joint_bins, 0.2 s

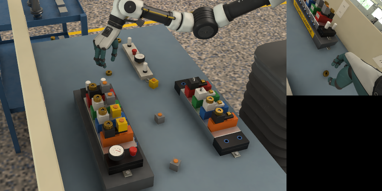R joints 48 23 63 40 -81 -38, 628 -374 61, 0 0 -100, 87 49 0, 38, tips 14 20 124, 24 74 125, 6 74 125, -9 40 66, -21 39 59. Torso joints 354. Base. Camera 918 758 858, -28 -72 -64, -94 34 3

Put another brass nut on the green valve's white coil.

127 125 115 129 138 119 101 128 128 128 128 128 128 128 128 128 128 128 128 128 128 128 128 128 128 128
